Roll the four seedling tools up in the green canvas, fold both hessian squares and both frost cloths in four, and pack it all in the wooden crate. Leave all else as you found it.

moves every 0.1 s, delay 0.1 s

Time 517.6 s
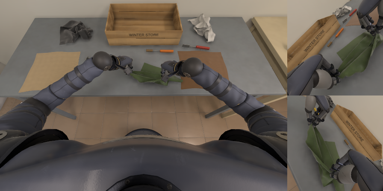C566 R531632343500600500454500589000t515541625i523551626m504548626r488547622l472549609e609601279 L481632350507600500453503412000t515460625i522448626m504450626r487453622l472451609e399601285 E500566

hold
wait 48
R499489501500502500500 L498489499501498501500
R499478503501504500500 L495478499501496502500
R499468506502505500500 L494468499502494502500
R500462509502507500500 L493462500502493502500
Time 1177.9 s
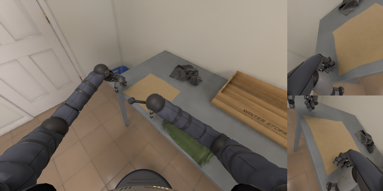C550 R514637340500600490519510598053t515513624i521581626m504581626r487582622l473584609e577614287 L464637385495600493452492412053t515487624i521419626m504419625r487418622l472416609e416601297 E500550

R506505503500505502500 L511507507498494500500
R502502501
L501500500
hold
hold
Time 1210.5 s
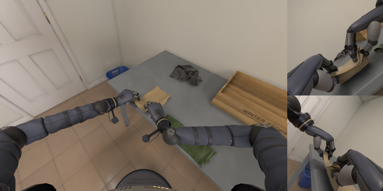C550 R508632345471577557472437572000t517545622i522559626m504555624r487552622l473553609e608593290 L492632361549579538435562456000t517457622i521442625m504442625r488446622l473445609e391590287 E500550

R521476520495495502500i499487495 L521475520497499509500
R523481522495495502500 L522479522497499510500
R524488523494495503500 L523488525497499510500
R524496525494494503500 L524496526497498510500
R525501527494494503500e513476498 L525500526498498510500
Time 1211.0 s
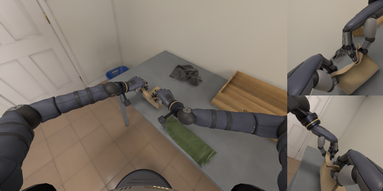C550 R520624357463581545468443575000t517545622i522559626m504555624r487552622l473553609e618578288 L504624373533588534426546451000t517457622i521442625m504442625r488446622l473445609e403582303 E500550

R526502527493495503500e509474502 L526501527498498511500
R526504525493495502500e506475504 L524503525497498512500
R524507523493495502500e502482505 L522506523497498512500
R522514522493495503500e499494504 L521513522497499513500
R519520520493495503500e496506503 L520519521496499515500
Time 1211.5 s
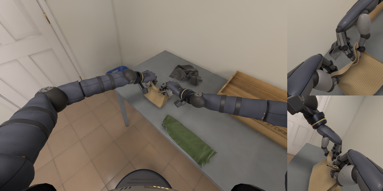C550 R532627370454583531463451579000t517545622i522559626m504555624r487552622l473553609e621568290 L517628386511595528419525447000t517457622i521442625m504442625r488446622l473445609e426575316 E500550

R517524517493495502500e494515501 L517522518496499514500
R515524515494496501500e493521499 L515522516497499512500
R513522512495497501500e492523498 L512520513498499509500i499510497
R512520509494497501500e492522498 L509518511499499507500
R509517507495497501500 L506515509500499505500
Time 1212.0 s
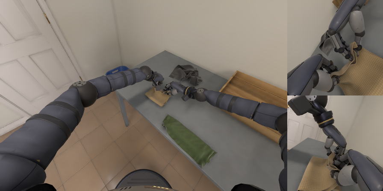C550 R539638377450584519459457581000t517545622i522560626m504555624r487552622l473553609e617577290 L523638393491597522417505445000t517457622i521442625m504442625r488446622l473445609e447574318 E500550

R507515505496498501500 L504513507500500504500r500501500
R504512503496499501500 L502511505500500503500
R503509501497499500500 L500508504
R502505500
R501503499
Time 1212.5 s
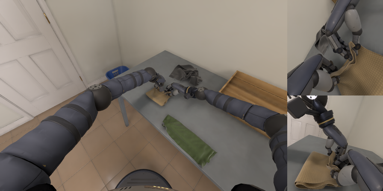C550 R541643380448584512458462582000t518545622i522560626m504555624r487552622l473553609e613583291 L526644396486597521416500445000t517457622i521442625m504442625r488447622l473445609e461576316 E500550

hold
hold
Rt499510496i498487496m500497499l500501500 L498501502
R501503499t498501499i499493497m500501500r500504500l500505500
R501504499t498491502i499499499m500505501r500508500l500506500 L498502502t499493497i499507497m500502499r500498500l500498500
R502504498t498488502i500500499m500505501r500508500l500507500 L498502502501500499500t498504501i500500499m500498500r500493500l500493500
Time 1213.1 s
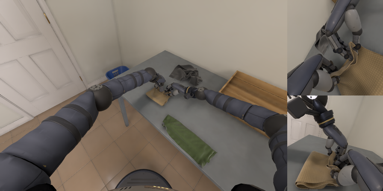C550 R541643380448585512458462582000t517544622i521561626m504556624r487554622l473556609e613583291 L526644396486597521417500445000t517457622i521442625m504442625r488447622l473445609e461576316 E500550

Rt498485502i500504499m500508501r500509500l500508500 L499501502t498512502i500495500m500494500r500492499l499490500
R503501500t499492501i500503500m500504500r500505500 L501500502502500498500t498512503m500495501r500492500l500493500
R506500502t500495500i500504500m500504500r500505500l500506500 L505500504503500495500t499511502i500494501m500495501r500493500l500494500
R511499504t500497500i500503500m500503500r500503500 L507500508505500493500i500496500m500496500r500495500l500496500
R517498507 L511499512507500491500i500497500r500497500l500497500
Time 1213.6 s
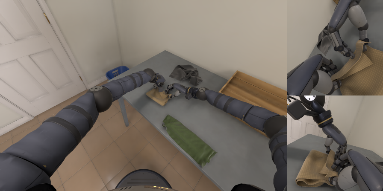C550 R545644380448585512457462582021t515529624i521565625m504565625r487566622l473568609e614584290 L528645399493596526417509445022t515472625i521435625m504435625r488435621l472433609e462578315 E500550

R521497508t500498500i500502500m500502500r500502500l500502500 L512497515509500489500i500498500r500498500l500498500
R518493504501501499500 L509494512509500489500
R514488499502502498500t500499500i500501500m500501500 L503489508508499490500t500501499i500499500m500499500r500499500l500499500
R511479496505504495500 L498483506507499490500r500499500
R509474494506507493500t500498500i500501500m500501500r500501500l500501500 L494478505505500491500t500502500i500499500m500499500r500498500l500499500
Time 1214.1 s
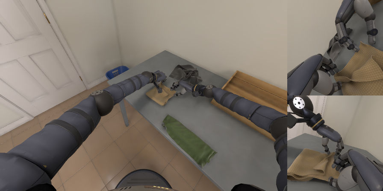C550 R553640382451586515458462582025t515527624i521567625m504567625r487567622l473569609e616582288 L532641405509591540421531447025t515473624i521433625m504433625r488433621l472431609e462581314 E500550

R507474492506507494500i500501500 L491476503502501493500i500499500r500499500l500499500
R506477492506507495500t500499500 L489477501500501494500
R504480492505507496500t500499500i500501500m500501500r500501500l500501500 L486479498499500495500i500499500m500499500r500499500l500498500
R504480492505507496500i500501500 L483478496499500496500i500499500l500499500
R505482492505507495500i500501500m500501500r500501500l500502500 L481479496498501496500t500501500i500499500m500499500r500499500l500499500
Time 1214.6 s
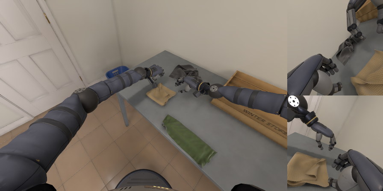C550 R558626378464587533467455583028t515525624i521568625m504569625r487569622l473571609e625556287 L525627406520589542425542448028t514475624i521432625m504432625r488431621l472429609e444579316 E500550

R504485493504506495500i500501500 L482482496497501497500
R504490494502505496500 L486486496497500498500
R503495497501503498500 L493492497
hold
hold
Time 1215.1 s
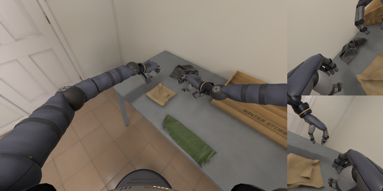C550 R560620376471587540471453583029t515525624i521569625m504569625r487569622l473572609e625545289 L519621404524589539426542447030t514476624i521431625m504431625r488430621l472429609e435578317 E500550

hold
hold
R500499500 L500499500
R500499500e501503498 Le498500502
R500499500e502504497 Le497503502
Re501503497 Le496507502
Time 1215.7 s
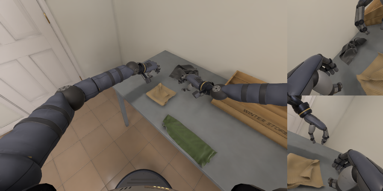C550 R560619376471587539471453583029t515525624i521569625m504569625r487569622l473572609e625544288 L519619404524589539426542447030t514476624i521431625m504431625r488430621l472429609e435576317 E500550

Re500502497 Le496508502
Re500503497 Le496509502
Re500503497 Le497509502
Re500503497 Le497510502
Re499503496 Le497510502
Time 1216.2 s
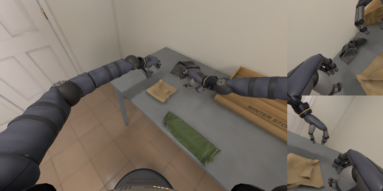C550 R560609376471587540471453583029t515525624i521569625m504569625r487569622l473572609e625537286 L519610404524589538426542447030t514476624i521431625m504431625r488430621l472429609e433572318 E500550

Re499503497 Le497509502
Re499503497 Le498508501
Re499502498 L500500499e499506501
R500501500e499502499 Le499504501
R500501500e499501500
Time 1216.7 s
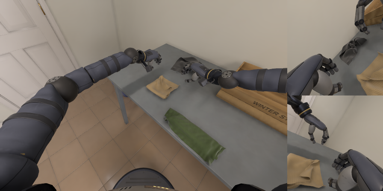C550 R560601376471587539471453583029t515525624i521569625m504569625r487569622l473572609e624530285 L519602404524589539426542447030t514476624i521431625m504431625r488430621l472429609e432568319 E500550

hold
hold
R499501499t500499500i500501500m500501500r500501500
R494507499504499500500t500498500m500502500r500502500l499501500
R488514498508498500500t500496500i500503500m500504500r500504500l499503500
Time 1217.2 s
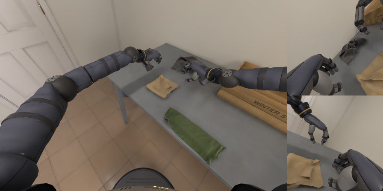C550 R560601376471587539471453583029t515525624i521569625m504569625r487570622l473572609e624529285 L519601404524589539426542447030t514476624i521431625m504431625r488430621l472429609e432568319 E500550

R483521497511498499500i500503500m500503500l500503500
R480524498514498499500t500497500i500503500m500503500r500503500l500503500
R479523499513497500500i500502500e498540509
R482521500510497500500e496536507 Le500500500
R487518503506499500500e493524509 L500500500
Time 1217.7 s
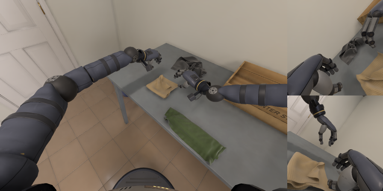C550 R549613376470577556466436569038t514520624i521574625m504574625r487575622l472576609e624551289 L519601404524589539426542447030t514476624i521431625m504431625r488430621l472429609e432568319 E500550

R488515505
R490513507501500501500
R492513507
R494510507
R494507508
